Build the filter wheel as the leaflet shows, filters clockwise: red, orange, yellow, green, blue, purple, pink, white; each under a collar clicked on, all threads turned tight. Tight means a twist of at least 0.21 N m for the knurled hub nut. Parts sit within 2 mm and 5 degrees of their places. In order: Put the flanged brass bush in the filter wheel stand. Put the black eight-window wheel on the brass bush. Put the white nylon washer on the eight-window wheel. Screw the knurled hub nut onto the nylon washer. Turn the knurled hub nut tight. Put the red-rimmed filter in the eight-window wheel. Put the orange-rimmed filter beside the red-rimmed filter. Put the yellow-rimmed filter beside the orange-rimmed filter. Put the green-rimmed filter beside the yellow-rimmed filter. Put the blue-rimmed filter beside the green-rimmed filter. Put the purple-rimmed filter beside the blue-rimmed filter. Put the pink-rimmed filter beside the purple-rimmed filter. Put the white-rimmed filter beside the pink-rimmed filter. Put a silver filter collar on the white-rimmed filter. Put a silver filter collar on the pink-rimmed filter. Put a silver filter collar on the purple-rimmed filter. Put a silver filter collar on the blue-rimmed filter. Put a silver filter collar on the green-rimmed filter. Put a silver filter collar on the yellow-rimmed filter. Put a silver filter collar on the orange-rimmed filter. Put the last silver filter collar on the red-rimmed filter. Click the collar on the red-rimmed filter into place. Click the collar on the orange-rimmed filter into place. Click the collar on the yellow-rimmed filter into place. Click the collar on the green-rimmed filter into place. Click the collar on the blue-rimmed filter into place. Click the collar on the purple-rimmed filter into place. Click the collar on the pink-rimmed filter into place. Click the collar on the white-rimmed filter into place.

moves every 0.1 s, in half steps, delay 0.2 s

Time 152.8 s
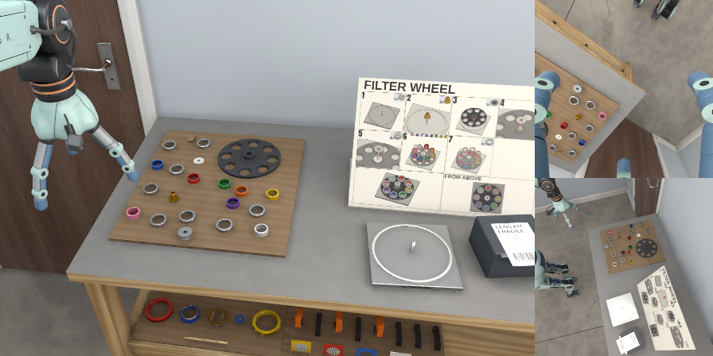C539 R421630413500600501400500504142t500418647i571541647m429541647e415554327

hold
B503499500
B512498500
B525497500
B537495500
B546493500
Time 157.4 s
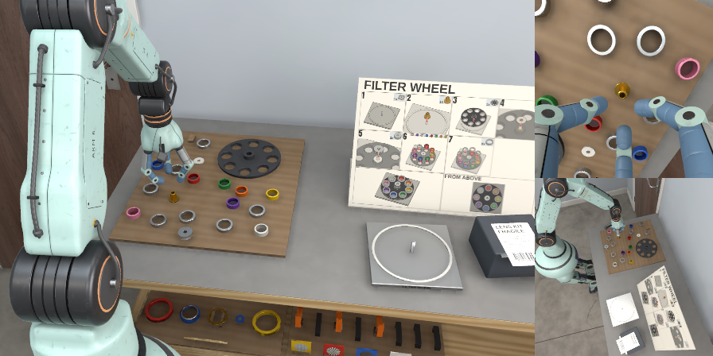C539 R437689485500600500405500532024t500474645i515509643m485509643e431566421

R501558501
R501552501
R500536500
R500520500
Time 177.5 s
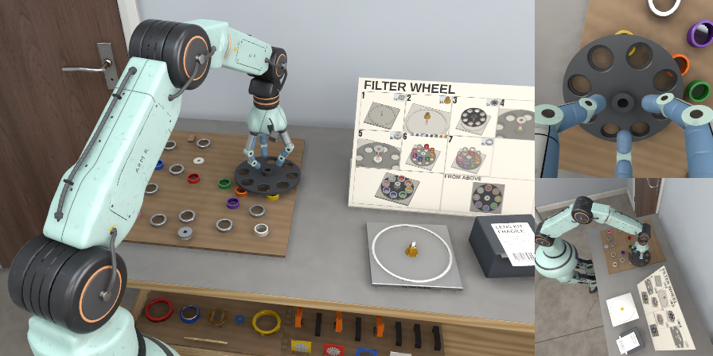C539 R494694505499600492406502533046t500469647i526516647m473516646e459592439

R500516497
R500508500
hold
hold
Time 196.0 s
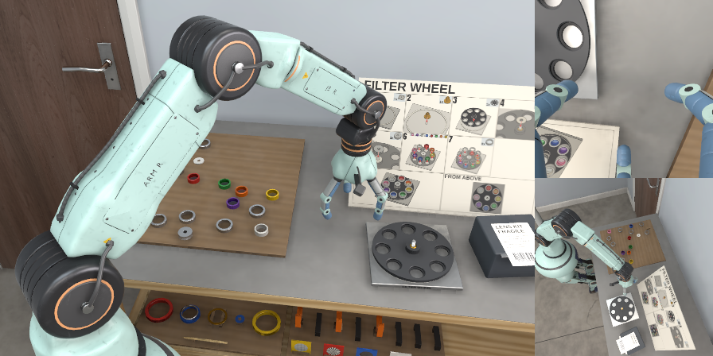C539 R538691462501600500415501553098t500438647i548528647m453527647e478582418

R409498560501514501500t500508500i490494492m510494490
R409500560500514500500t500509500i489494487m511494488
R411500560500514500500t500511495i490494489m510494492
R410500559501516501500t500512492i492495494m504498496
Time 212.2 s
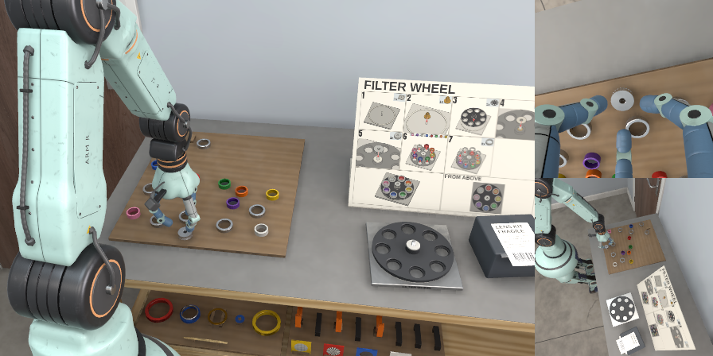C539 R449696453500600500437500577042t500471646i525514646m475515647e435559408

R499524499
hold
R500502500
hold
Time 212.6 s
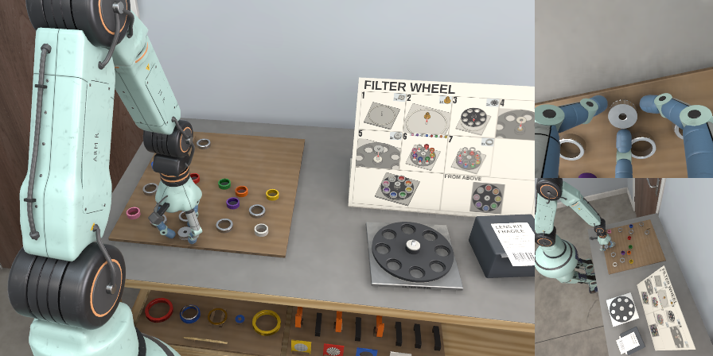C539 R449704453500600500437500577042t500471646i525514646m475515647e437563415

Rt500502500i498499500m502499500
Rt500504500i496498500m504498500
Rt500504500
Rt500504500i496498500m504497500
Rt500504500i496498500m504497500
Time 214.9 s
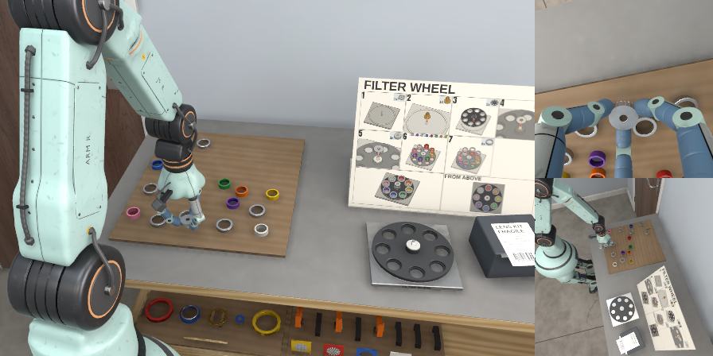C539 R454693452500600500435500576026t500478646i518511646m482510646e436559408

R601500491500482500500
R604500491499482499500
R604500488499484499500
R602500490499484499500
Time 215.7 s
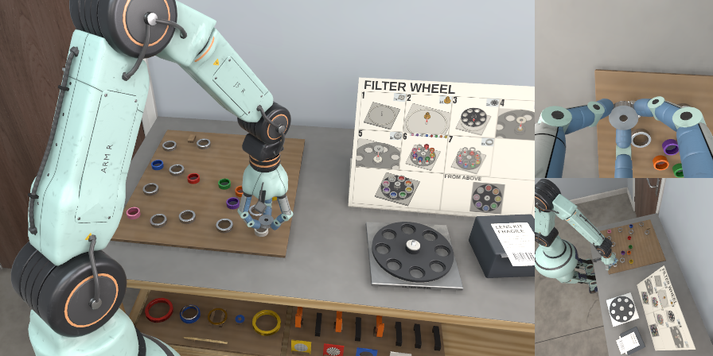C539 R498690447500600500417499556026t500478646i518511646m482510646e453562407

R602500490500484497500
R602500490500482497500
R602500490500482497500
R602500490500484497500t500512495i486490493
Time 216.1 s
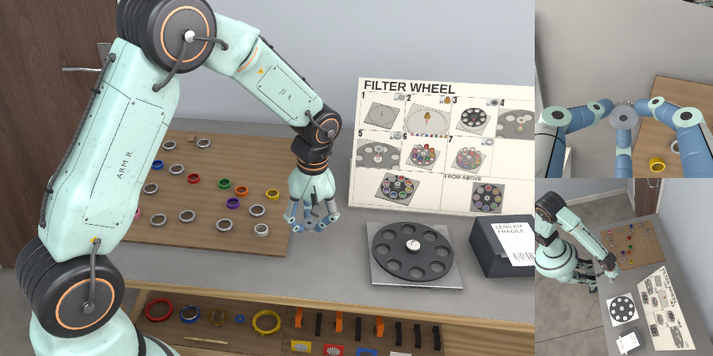C539 R520690444499600500410499545026t500478646i518511646m482510646e466568409

R605500490500484500500
R602502490500482500500
R602502490500482497500
R601502491500484497500
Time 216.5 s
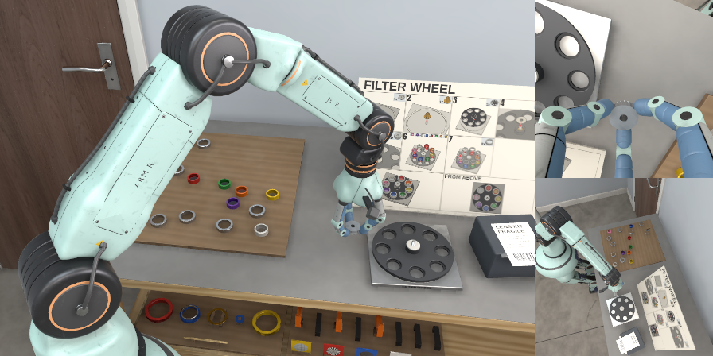C539 R543690442499600500405499532026t500478646i519510646m482510646e479576409

R595504491501484499500
R581506490501482499500
R560504494500482497500
R541504497500484497500
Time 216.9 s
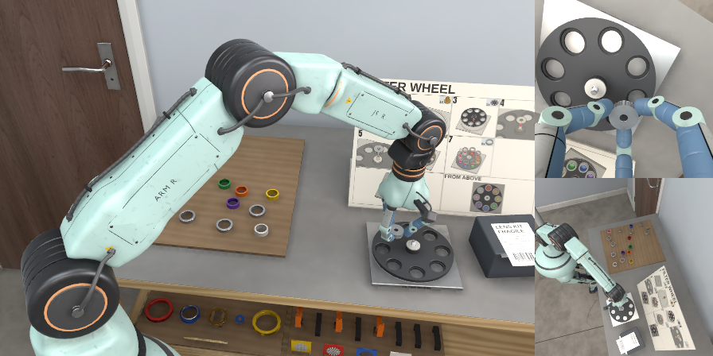C539 R564691439499600500402499520026t500478646i519510646m482510646e492588408

R523502498501488499500
hold
Ri485491492m513491493
hold
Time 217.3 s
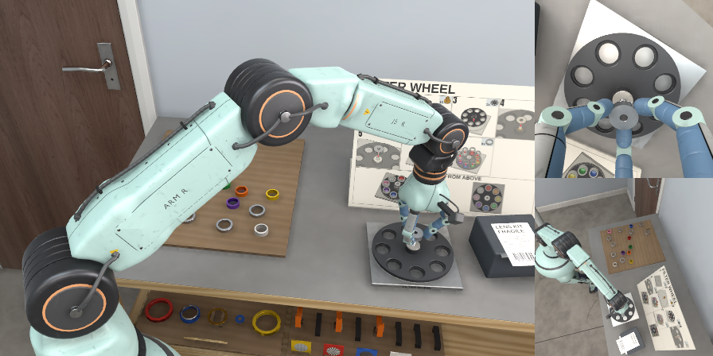C539 R572692438500600500400500509026t500478646i519510646m482510646e498595407

hold
R500504500
R501508501
R501512501
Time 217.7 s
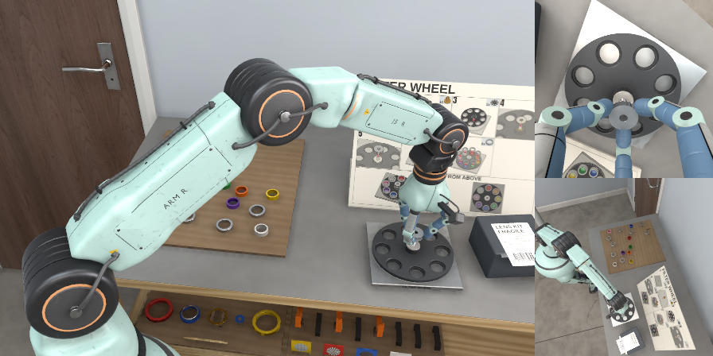C539 R572692438500600501400500509026t500478646i518510646m482510646e498595407

R500512500
R500512500
R500510500
R500510500
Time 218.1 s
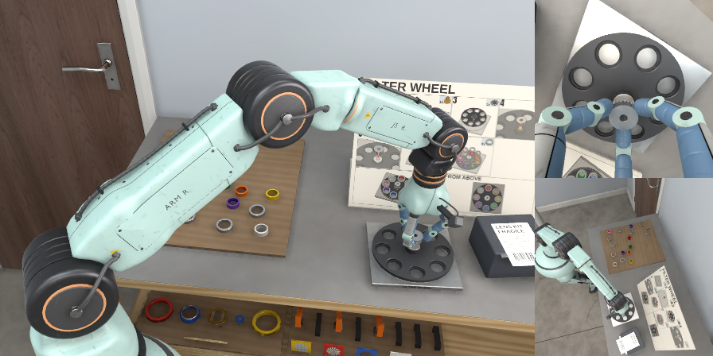C539 R572694438500600500400500509026t500478646i518510646m482510646e498596407

R500512500
hold
R500500500
hold
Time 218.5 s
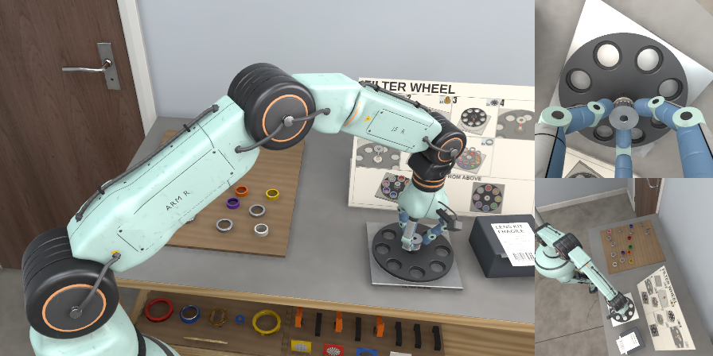C539 R572696438500600501400500509026t500479646i518511646m482510646e499597407

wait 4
R500500500500542500500
R500500500499586501500
R500500500499602501500
R500500500500604500500
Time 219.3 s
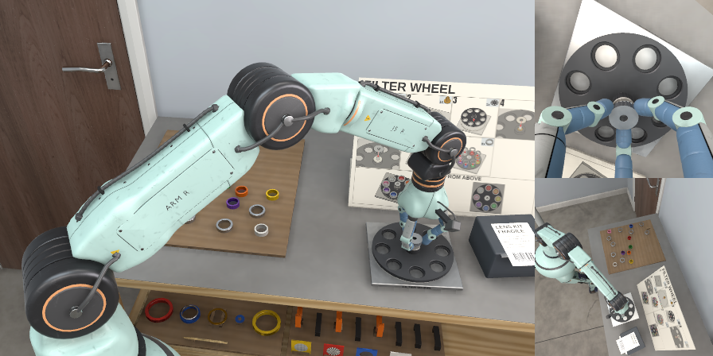C539 R572696438500600500402500522026t500479646i518510646m482510646e499597407

R500500500500602500500
R500500500500602500500
R500500500500602500500
R500500500500602500500
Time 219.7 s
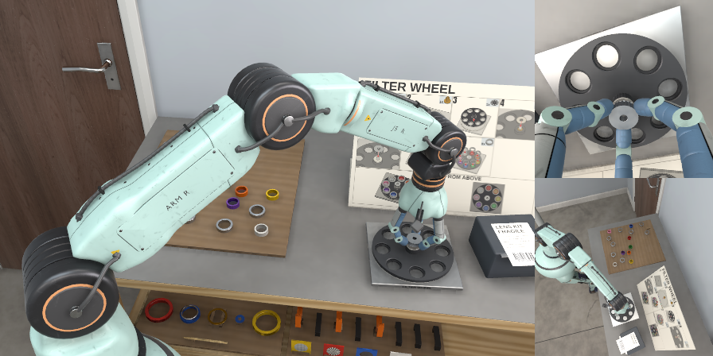C539 R572696438500600500445500583026t500479646i518510646m482510646e499597407

R500500500500604500500
R500500500500602500500
R500500500500602500500
R500500500500602500500
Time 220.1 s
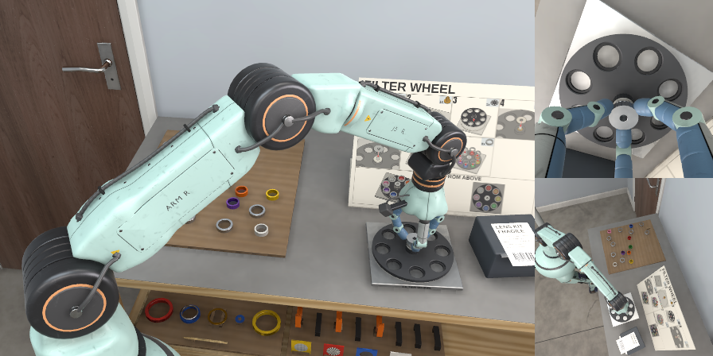C539 R572696438500600500519500598026t500479646i518510646m482510646e499597407

R500500500500602500500
R500500500500600500500
R500500500500602500500
R499500501500604500500
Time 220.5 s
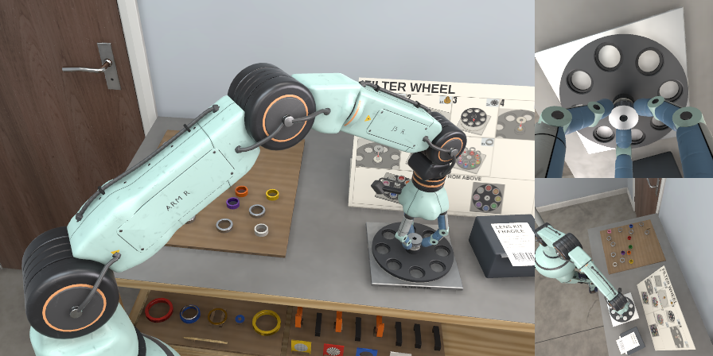C539 R572696438500600500582500557026t500479646i518510646m482510646e499597407

R499500501500602500500
R500500500500604500500
R500500500500604500500
R499500501500602500500
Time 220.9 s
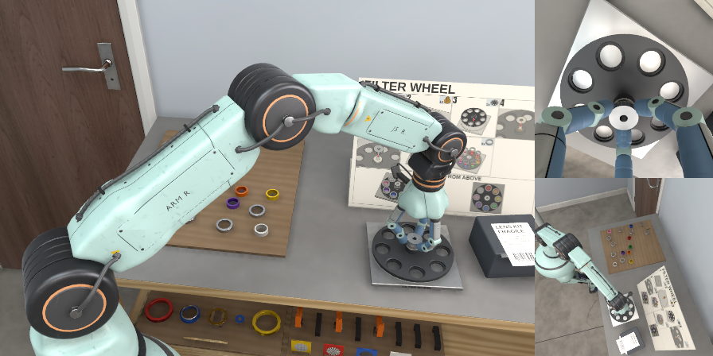C539 R572696438500600500599500484026t500479646i518510646m482510646e499597407

R499500501500600500500
R500500500499604501500
R500500500497604500500
R501500501499602499500
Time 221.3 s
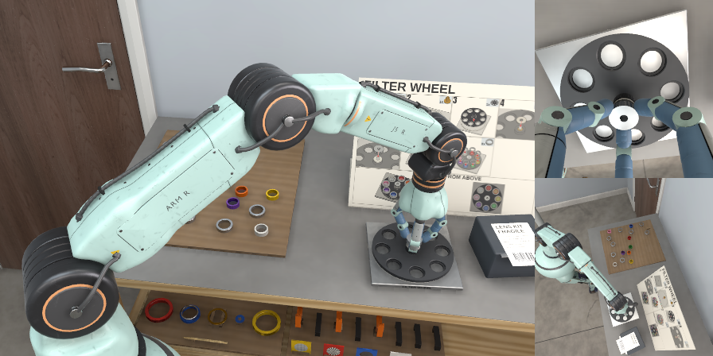C539 R572696438500600501560501420026t500479646i518510646m482510646e499597407

R500500503500602500500
R500500500500604500500
R500500500499604499500
R500500500499596499500
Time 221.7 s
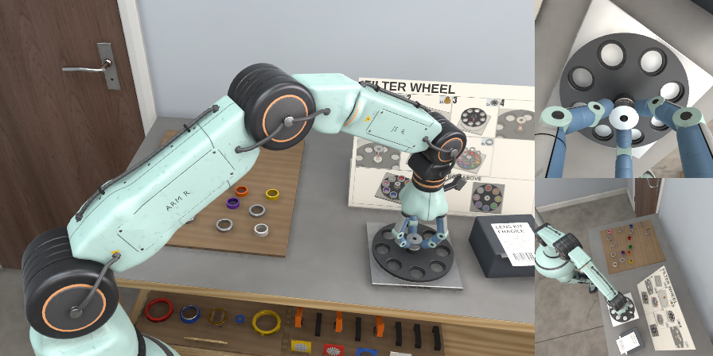C539 R572696438500600500487500401026t500479646i518511646m482511646e499598407

R500500500500560500500
hold
hold
hold
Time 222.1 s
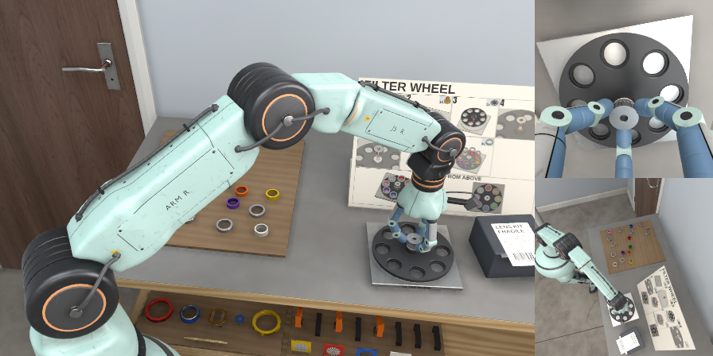C539 R572696438500600500430501429026t500479646i518510646m482510646e499597407

Rt500506497i492495496m507495497
Rt500501500i499500500m501500500
Rt500498500i502501500m498501500
Rt500496500i503502500m497502500
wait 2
Ri502501500m498501500
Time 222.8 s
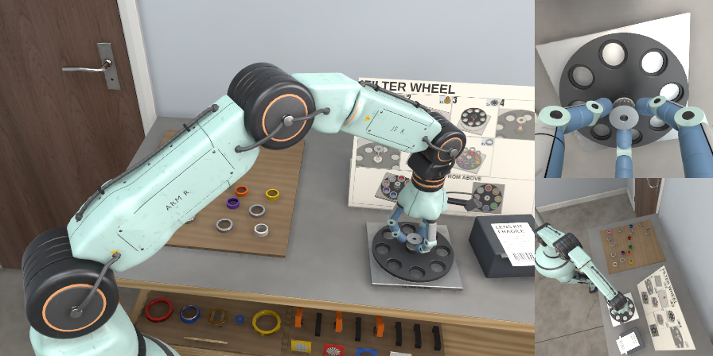C539 R572696438500600500429500429031t500476646i520512646m480512646e499597407

Rt500499500m498501500
R500500500500478500500
R500500500500436500500t500499501
R500500500500408500500i501500501
R500500500500398500500
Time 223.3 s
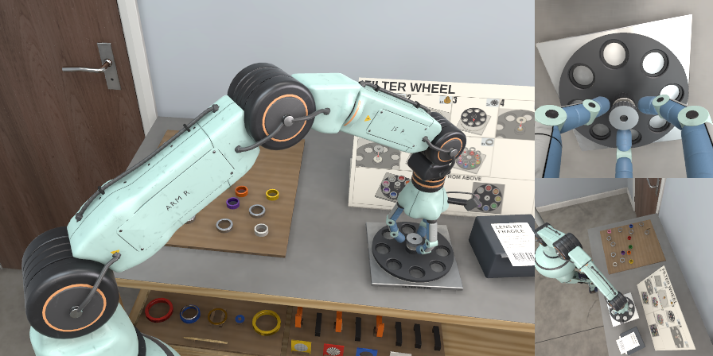C539 R572696438500600500434500425037t500474646i523513646m477513646e499597407

R500500500500398500500
R500500500501396501500
R500500500501398501500
R500500500500396500500
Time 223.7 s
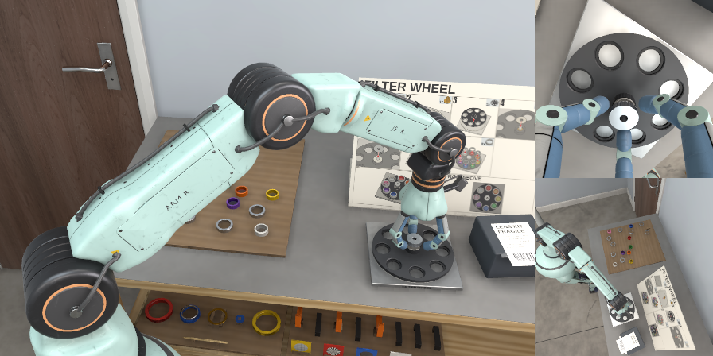C539 R572696438501600500502500400038t500473647i524513647m477513646e499597407

R500500500500396500500
R500500500500396500500
R500500500500398500500
R501500501500396500500
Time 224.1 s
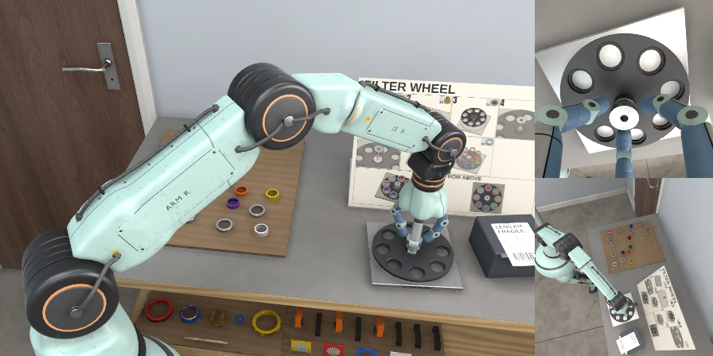C539 R572696438500600500572500431038t500473647i524513647m477513646e499597407

R500500500501396501500
R500500500501396501500
R500500500500398500500
R500500500500398500500
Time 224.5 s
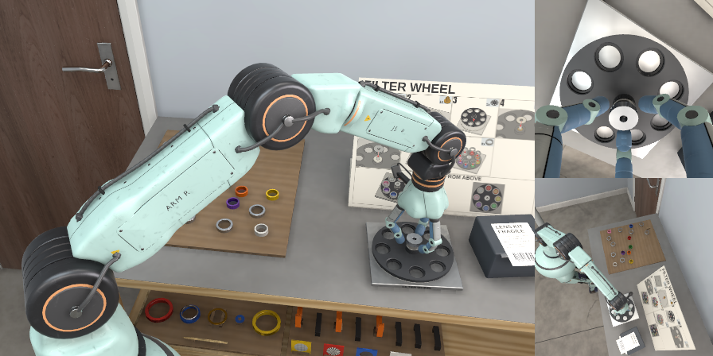C539 R572696438500600500600500502038t500473647i524513647m477513646e499597407

R500500500500396500500
R500500500500396500500
R500500500500396500500
R500500500500398500500
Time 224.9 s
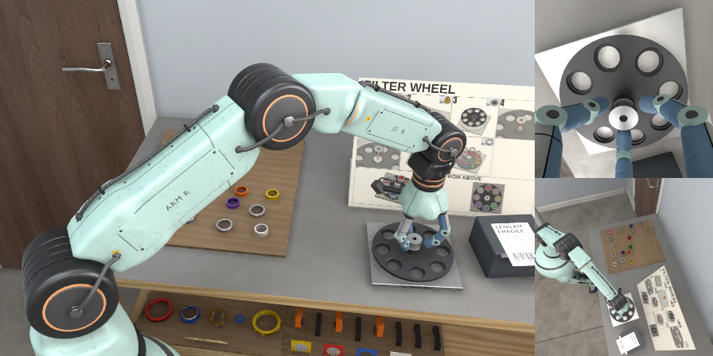C539 R572696438500600500570500571038t500473647i524513647m477513646e499597407

R500500500500398500500
R500500500500396500500
R500500500500396500500
R500500500500398500500
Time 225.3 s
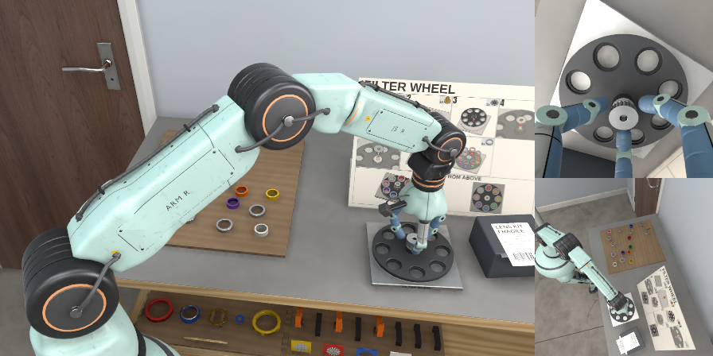C539 R572696438500600500500500600038t500473647i524513647m477513646e499597407

R500500500500398500500
R500500500500396500500
R500500500500398500500
R500500500500396500500
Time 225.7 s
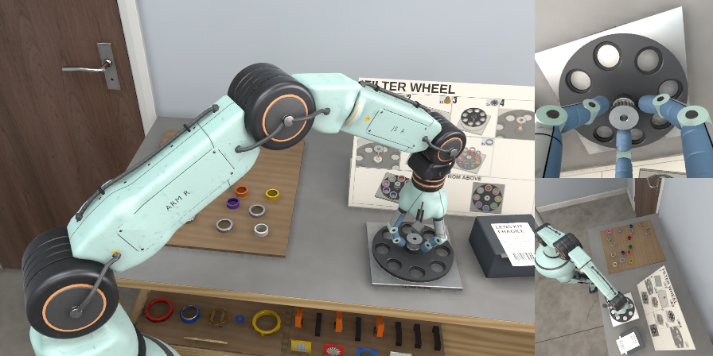C539 R572696438500600500429500570038t500473647i524513647m477513646e499597407

R500500500500420500500
R500500500500462500500
hold
hold
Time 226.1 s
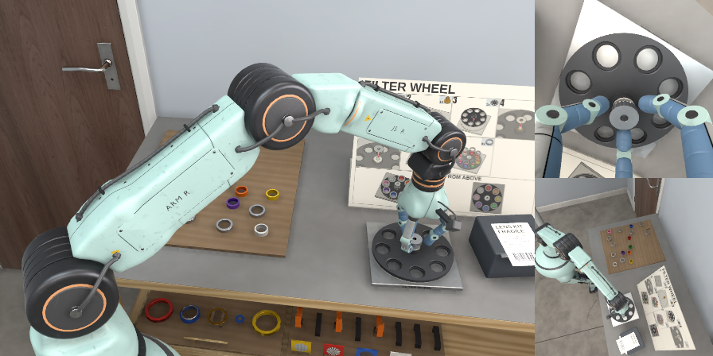C539 R572696438500600500400500506038t500473647i524513647m477513646e499597407

Rt500505500i495497500m503498501
hold
Rt500505500i495498500m504498500
Rt500503499i496498498m503498498
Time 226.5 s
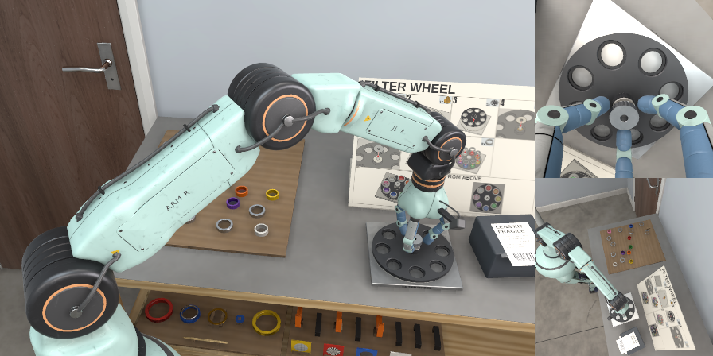C539 R572696438500600500400500502034t500475647i522512647m478513647e499597407

Rt500506498i492496497m507496497
Ri493496496
R500500500500508500500t500506498i492495497
R500500500500544500500t500505498
R500500500500582500500i493496497
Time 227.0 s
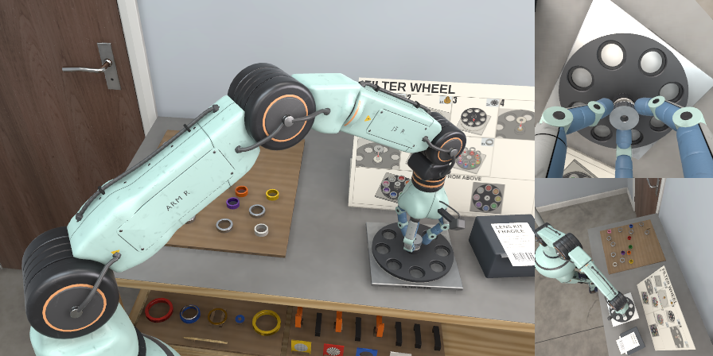C539 R572696438500600500400500503028t500478647i519511647m481511646e499597407

R500500500500598500500
R500500500500602500500
R500500500500604500500t500506497i491496496m506495497
R499500501500604500500
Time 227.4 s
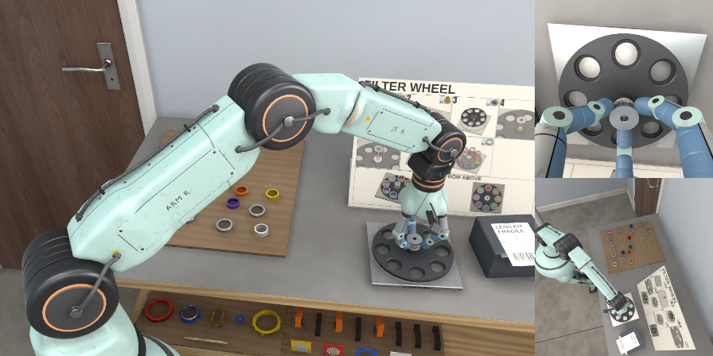C539 R572696438500600500419500559028t500478647i519510647m481511646e499597407

R499500501500602500500
R500500500500602500500t500508497i490495496m508495497
R500500500500604500500t500510496i488494494m510494495
R500500500500604500500t500511496i487493494m511493495
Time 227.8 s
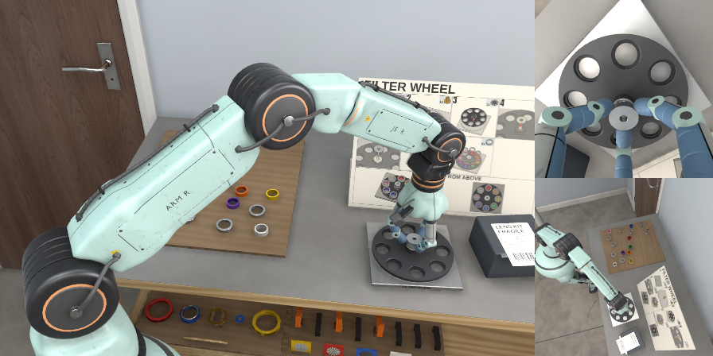C539 R572697438500600500484500599027t500478646i519510646m481511646e499597407

R500500500500606500500t500510496
R500500500500604500500
R500500500500604500500
R500500500500604500500i488494494m510494495
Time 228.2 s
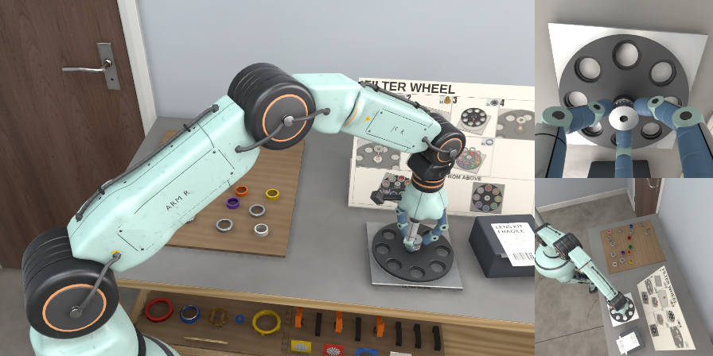C539 R572697438501600500559500581027t500479646i519510646m482511646e499597407

R500500500500604500500
R500498500500604500500
R500498500500604500500
R500500500500606500500
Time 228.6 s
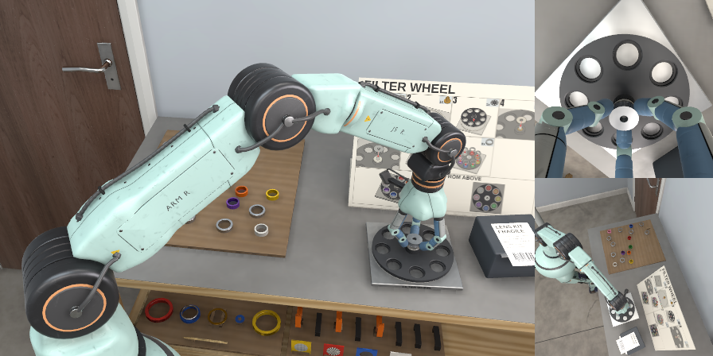C539 R572697438500600500599500516027t500479646i519510646m482511646e499598407

R500500500500602500500t500509496i489494495m509493496
R500500500500602500500
R500500500500602500500
R500500500500604500500
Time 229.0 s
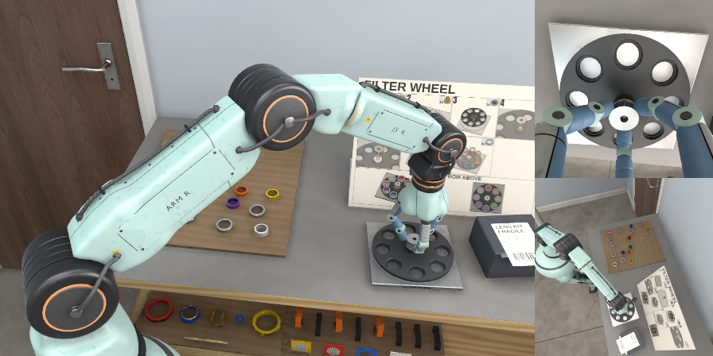C539 R572697438500600500581500441027t500479646i519510646m482511646e499598407

R500500500499604499500
R500498500499604499500
R500498500500602500500
R500500500500604500500
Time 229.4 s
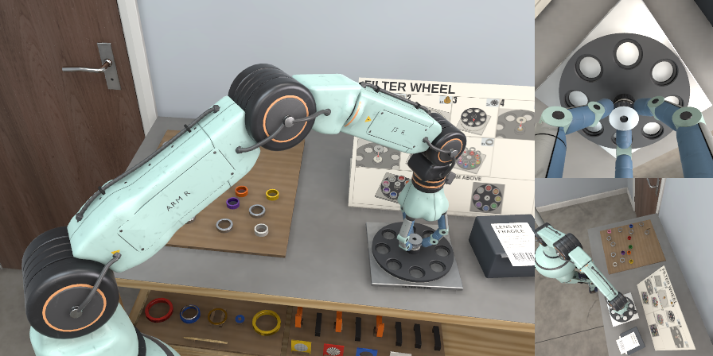C539 R572697438500600500516500401027t500479646i519510646m481511646e499598407

R500500500500604500500
R500500500500598500500
R500500500500562500500
hold
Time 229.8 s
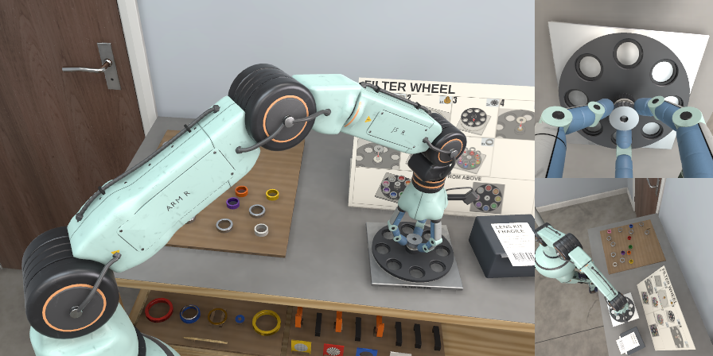C539 R572697438500600501442500418027t500479646i519510646m481511646e499598407

Rt500508497i490494496m508494496
Rt500506498i492495497m506495497
Rt500505498i494497497m504496498
Rt500502499i498499499m502499499
Rt500499500i501500500m499501500
Rt500497500i502501500m497502500
Rt500496500i503502500m497502500
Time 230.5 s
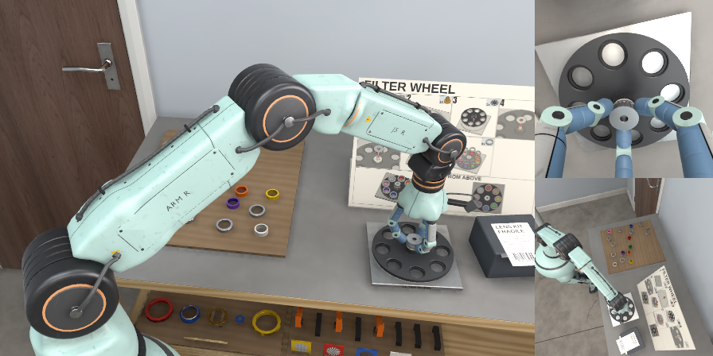C539 R572697438500600501429500430028t500478646i520511646m481511646e499598407

hold
Rm498501500
Rt500499500i502501500
R500500500500494500500t500499500
R500500500500458500500m499500500
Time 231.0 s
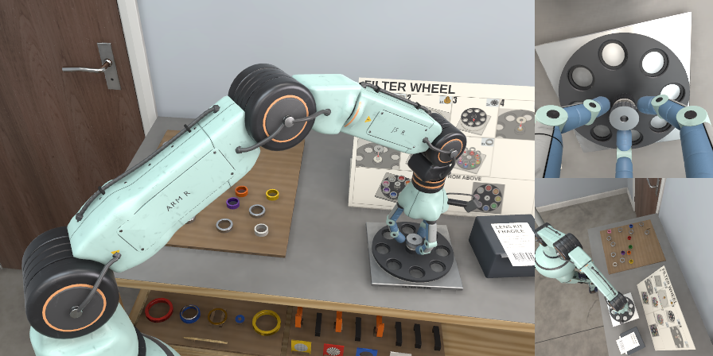C539 R572697438500600501429500430036t500474646i522513647m478513646e499598407

R500500500500418500500
R500500500500400500500
R500500500500396500500
R500500500500396500500
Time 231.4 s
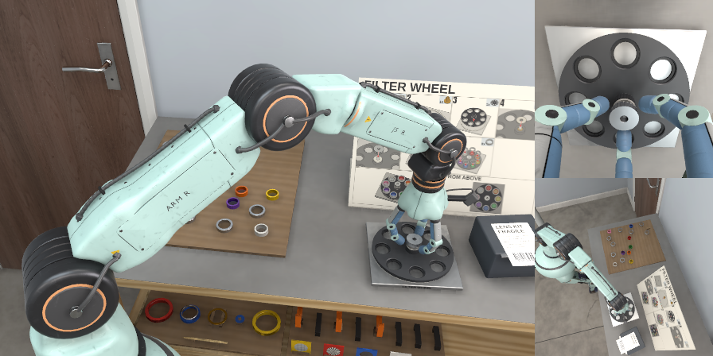C539 R572697438500600500454500411038t500473646i524513647m477513646e499598407

R500500500500398500500
R500498500500396500500
R500498500501396501500
R500500500501398501500
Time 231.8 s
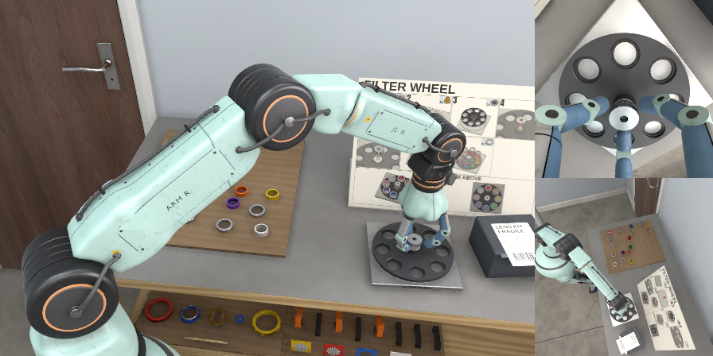C539 R572697438500600500530500405038t500473646i524513647m476513646e499598407

R500502500500396500500
R500500500500396500500
R500500500501398501500
R500500500501396501500
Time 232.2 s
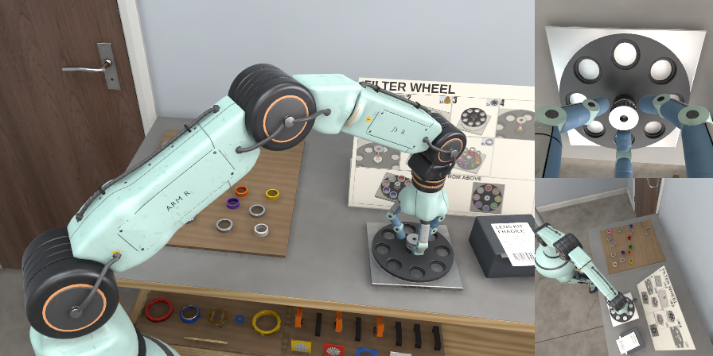C539 R572697438500600500589500454038t500473646i524513647m476513646e499598407

R500500500500396500500
R500500500500398500500
R500500500500398500500
R500500500500398500500
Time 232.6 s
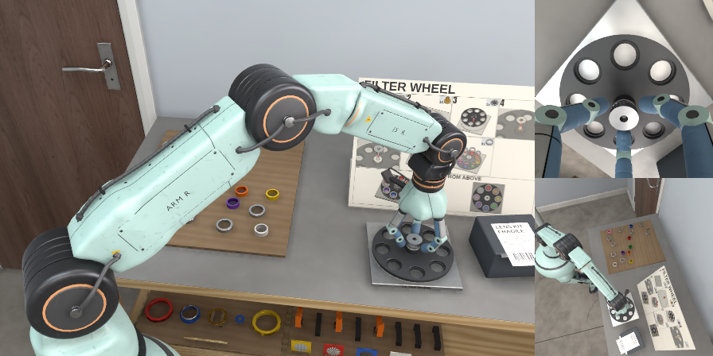C539 R572697438500600500595500530038t500473646i524513647m476513646e499598407

R500500500500394500500
R500500500501396501500
R500500500501396501500
R500500500500398500500
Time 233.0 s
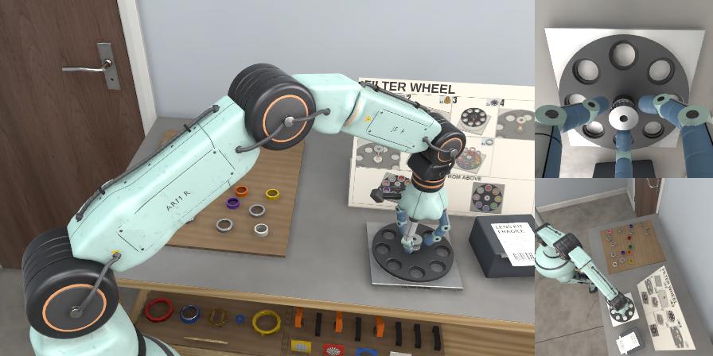C539 R572697438500600500547500588038t500473646i524513647m476513646e499598407

R500500500500398500500
R500500500500398500500
R500500500500396500500
R500500500500396500500
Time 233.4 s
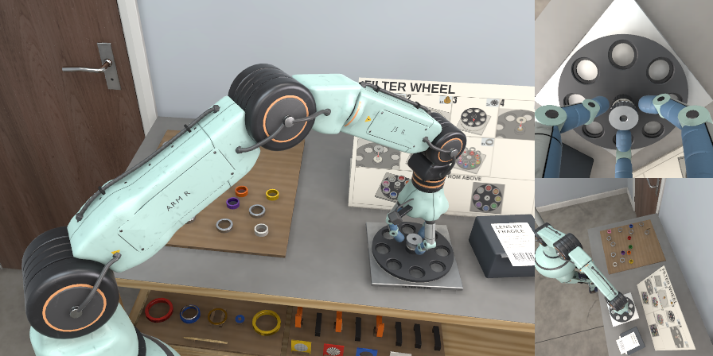C539 R572697438500600500471500596038t500473646i524513647m476513646e499598407

R500500500501396501500
R500500500501396501500
R500500500501404499500
R500500500501440499500
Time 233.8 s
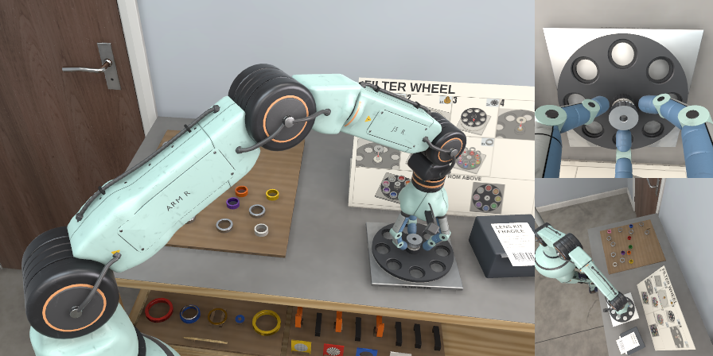C539 R572697438500600500412500547038t500473646i524513647m476513646e499598407

R500500500500478500500
hold
hold
Rt500504500i496498500m504498500
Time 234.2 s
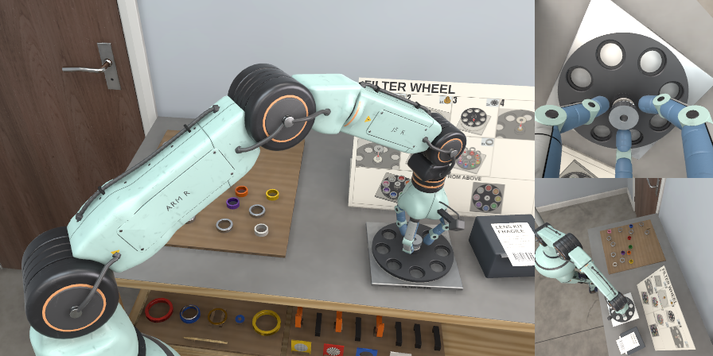C539 R572697438500600500400500502038t500473646i524513647m476513646e499598407

hold
Rt500504500i496498500
Rt500501500i499499500m501500500
Rt500505499i494497498m505497498
